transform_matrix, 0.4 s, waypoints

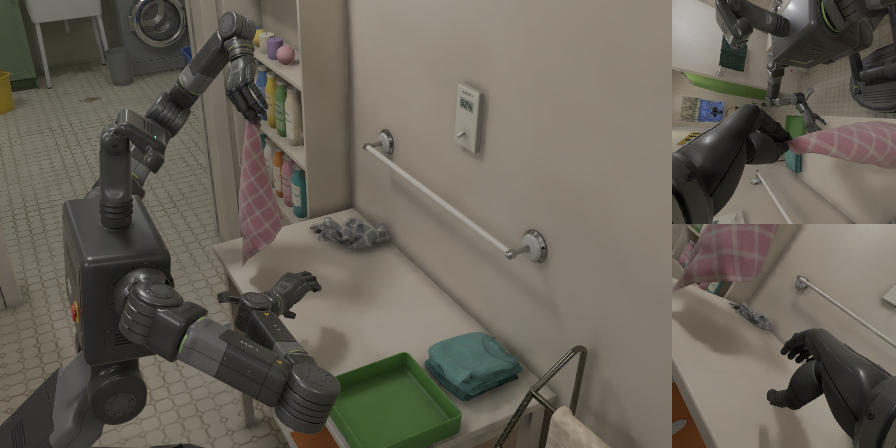R 424 -32 832, 47 32 -82, 67 47 57, 61, tips 15 9 124, 21 84 125, 4 85 125, -13 85 122, -28 86 109. L 434 211 1219, 33 -33 -89, 70 71 -1, 0, tips 12 -51 122, 23 -52 126, 4 -54 127, -13 -47 122, -28 -49 109. Base. Camera -72 -1310 1841, 37 78 -50, 90 -44 -2
right matrix: -0.571 0.674 0.469 0.424 0.821 0.472 0.323 -0.032 -0.004 0.569 -0.822 0.832; gripper: 0.061; thumb: 0.015 0.009 0.124; index: 0.021 0.084 0.125; middle: 0.004 0.085 0.125; ring: -0.013 0.085 0.122; little: -0.028 0.086 0.109
left matrix: -0.630 0.705 0.326 0.434 0.622 0.709 -0.332 0.211 -0.465 -0.007 -0.885 1.219; gripper: 0.000; thumb: 0.012 -0.051 0.122; index: 0.023 -0.052 0.126; middle: 0.004 -0.054 0.127; ring: -0.013 -0.047 0.122; little: -0.028 -0.049 0.109
base: 0.000 0.000 0.000

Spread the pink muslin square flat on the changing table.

right matrix: -0.571 0.674 0.469 0.424 0.821 0.472 0.322 -0.032 -0.004 0.569 -0.823 0.832; index: 0.021 0.085 0.125; ring: -0.013 0.084 0.121
left matrix: -0.630 0.705 0.325 0.434 0.622 0.709 -0.332 0.211 -0.465 -0.007 -0.885 1.219; thumb: 0.019 -0.074 0.109; index: 0.019 -0.032 0.117; middle: 0.005 -0.042 0.121
